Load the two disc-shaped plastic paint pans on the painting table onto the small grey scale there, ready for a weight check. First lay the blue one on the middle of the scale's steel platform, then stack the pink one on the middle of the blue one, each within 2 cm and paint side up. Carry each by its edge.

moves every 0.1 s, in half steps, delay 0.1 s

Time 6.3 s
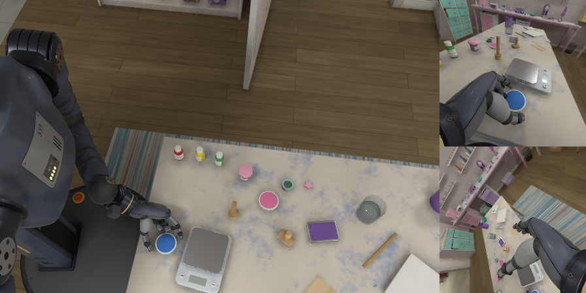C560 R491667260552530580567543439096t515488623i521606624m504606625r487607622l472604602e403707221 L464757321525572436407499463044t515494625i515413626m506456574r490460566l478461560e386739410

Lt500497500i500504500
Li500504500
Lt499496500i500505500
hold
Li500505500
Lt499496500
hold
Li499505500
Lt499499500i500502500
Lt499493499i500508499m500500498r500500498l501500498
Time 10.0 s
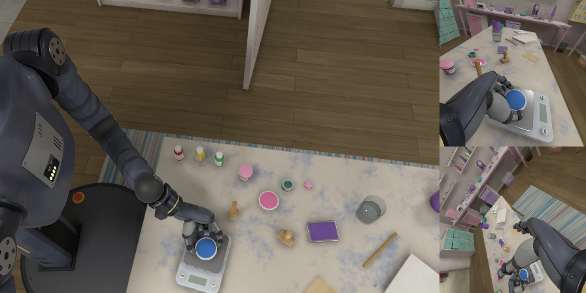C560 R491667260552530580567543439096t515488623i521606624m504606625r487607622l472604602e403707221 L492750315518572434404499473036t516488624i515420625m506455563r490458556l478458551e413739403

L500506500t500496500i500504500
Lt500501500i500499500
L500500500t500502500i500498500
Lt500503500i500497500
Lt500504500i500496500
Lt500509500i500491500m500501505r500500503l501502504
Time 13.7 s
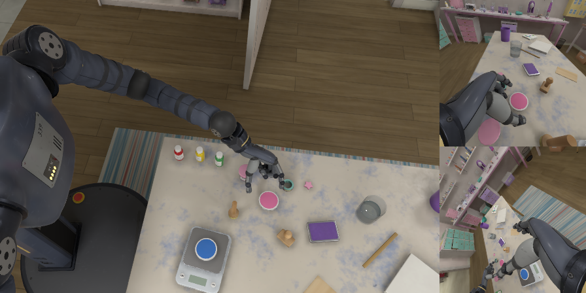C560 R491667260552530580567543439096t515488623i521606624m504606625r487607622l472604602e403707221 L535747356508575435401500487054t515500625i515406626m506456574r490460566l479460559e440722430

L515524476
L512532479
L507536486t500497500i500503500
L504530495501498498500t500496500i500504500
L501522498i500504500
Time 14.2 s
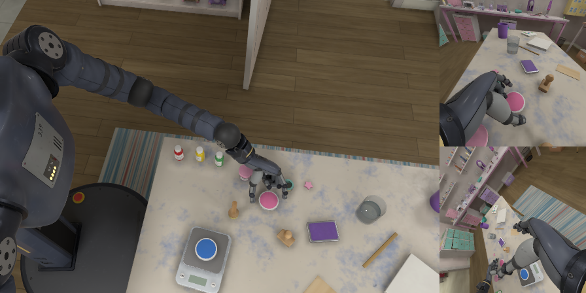C560 R491667260552530580567543439096t515488623i521606624m504606625r487607622l472604602e403707221 L537755352509575435401500487051t515498625i515409626m506456574r490460566l479460559e441724424

L499516502t500496500i500504500
L500510500t500496500i500504500
L500506500i500504500
Lt499496500i500504500
Li500504500
Lt499496500i500505500
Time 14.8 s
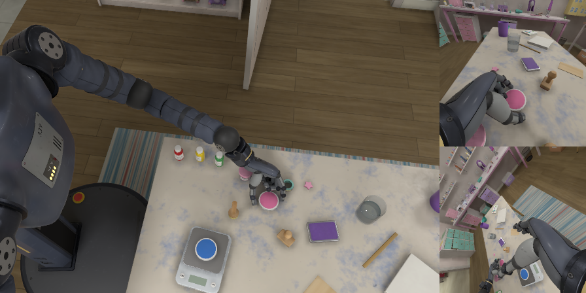C560 R491667260552530580567543439096t515488623i521606624m504606625r487607622l472604602e403707221 L537757352509575435401500486043t517494625i515415626m506456574r490460566l479460559e440724424

hold
Lt498496500i499505500
Lt498496500
Li500505500
Lt499496500i500505500
Lt499497500i500503500
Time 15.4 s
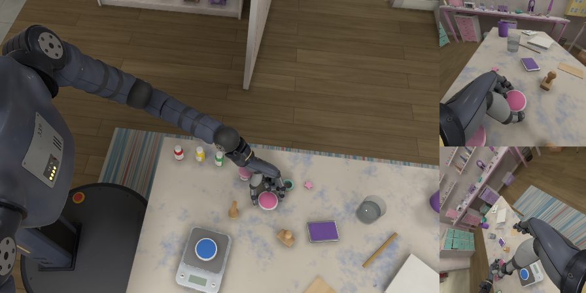C560 R491667260552530580567543439096t515488623i521606624m504606625r487607622l472604602e403707221 L537757352509575435401501486038t516491625i515420626m506456574r490460566l479460559e440724423

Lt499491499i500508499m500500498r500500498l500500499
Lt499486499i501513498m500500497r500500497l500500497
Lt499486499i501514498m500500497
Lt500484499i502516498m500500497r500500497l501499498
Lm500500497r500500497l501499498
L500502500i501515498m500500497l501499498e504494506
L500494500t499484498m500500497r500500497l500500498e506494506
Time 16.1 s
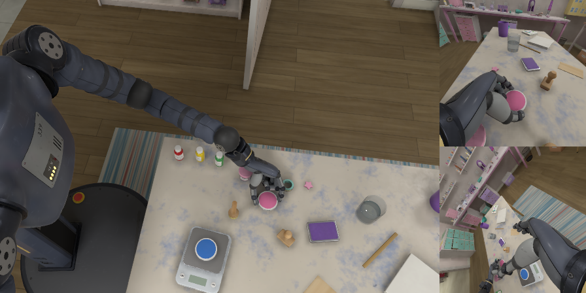C560 R491667260552530580567543439096t515488623i521606624m504606625r487607622l472604602e403707221 L537757352509575435401500486036t516489625i515422626m506456568r490460561l479459555e441724424

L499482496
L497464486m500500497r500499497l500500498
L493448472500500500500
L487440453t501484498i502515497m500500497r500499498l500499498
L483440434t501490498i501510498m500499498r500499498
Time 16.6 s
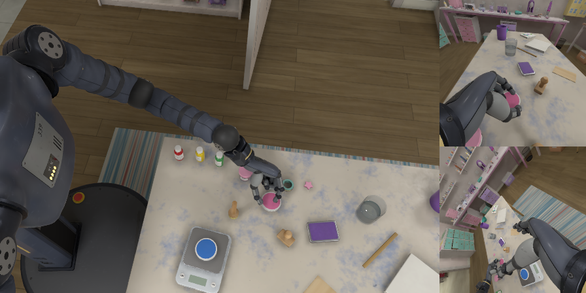C560 R491667260552530580567543439096t515488623i521606624m504606625r487607622l472604602e403707221 L536747346509576435401500486013t516474623i516437623m506456564r490459557l478459552e443723422

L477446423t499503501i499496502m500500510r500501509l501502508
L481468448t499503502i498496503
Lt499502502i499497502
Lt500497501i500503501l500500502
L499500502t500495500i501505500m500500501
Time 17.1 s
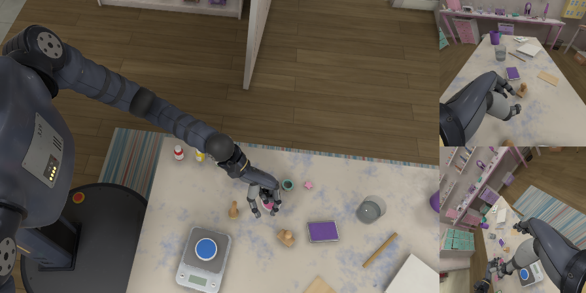C560 R491667260552530580567543439096t515488623i521606624m504606625r487607622l472604602e403707221 L532740336509576435401500486012t515473624i515436626m506456574r490460566l479461560e444724415

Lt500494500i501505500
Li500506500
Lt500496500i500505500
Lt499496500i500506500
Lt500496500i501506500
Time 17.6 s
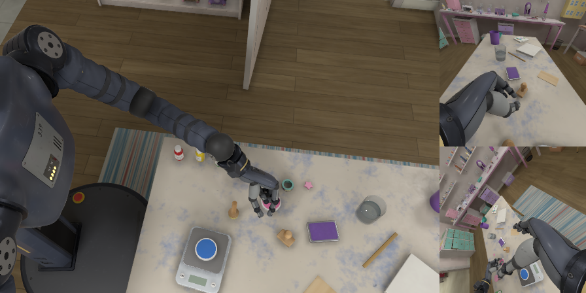C560 R491667260552530580567543439096t515488623i521606624m504606625r487607622l472604602e403707221 L532740336509576435401500486000t515466624i516444626m506456574r490460566l479461560e444724415

Lt500496500i501505499
L501500503t500504500i499494500
L502502511500498500500t500514500i498481500
L503504520t500522500i499477500
L503506527500498500500t500526500i499473500
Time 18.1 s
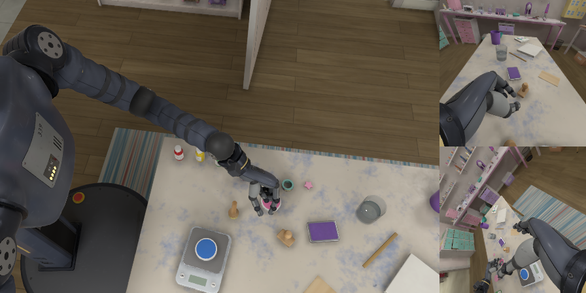C560 R491667260552530580567543439096t515488623i521606624m504606625r487607622l472604602e403707221 L533740338510576435401500485017t515476625i515432626m506456574r490460566l479461560e444724417

L504506531500496500500t500523500i500476500
L504506531500496500500
L504504531500496500500
L505504532500496500500
L503506533500496500500
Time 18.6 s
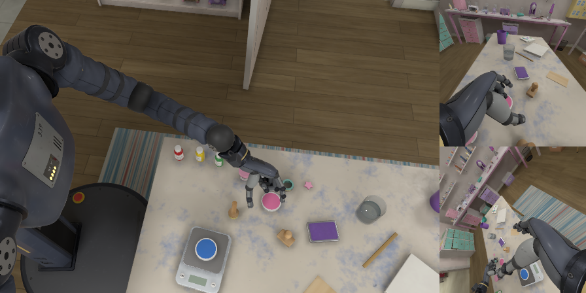C560 R491667260552530580567543439096t515488623i521606624m504606625r487607622l472604602e403707221 L534742346512576436402500482051t515498625i515409626m506456574r490460566l479461560e442724421

L504506531500496500500
L504508531500496500500
L504510529500496500500
L504514529
L504514525500498500500
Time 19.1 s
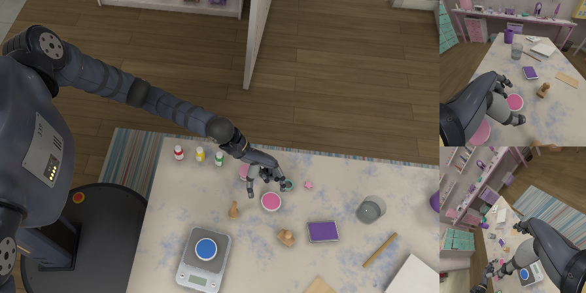C560 R491667260552530580567543439096t515488623i521606624m504606625r487607622l472604602e403707221 L535744354514576436402500479052t515499625i515408626m506456574r490460566l479461560e439724425

L503512516
L500508506500498500500
hold
L500500500
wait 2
L504506495
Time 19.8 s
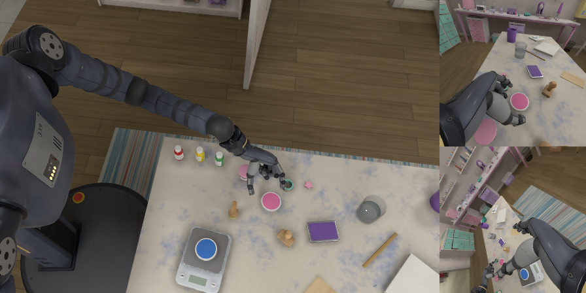C560 R491667260552530580567543439096t515488623i521606624m504606625r487607622l472604602e403707221 L535746356515576436403500478052t515499625i515408626m506456574r490460566l479461560e438725426

L509514486
L517526476
L520536473t500496500i500503500
L513538481
L505534493t500496500i500503500
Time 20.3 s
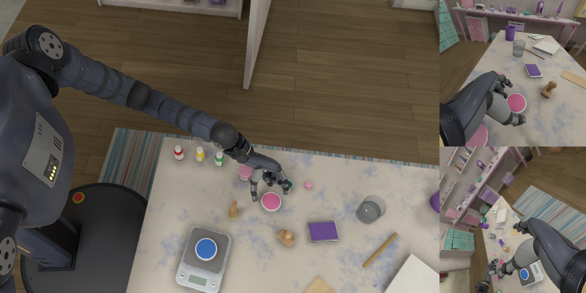C560 R491667260552530580567543439096t515488623i521606624m504606625r487607622l472604602e403707221 L539752352514576436402500478049t515497625i515410626m506456574r490460566l479461560e440725420

L500524500498500499500t500496500i500503500
L499516502t500496500i500503500
L499510502500500500500t500496500i500504500
L500504500t500496500i500504500
hold
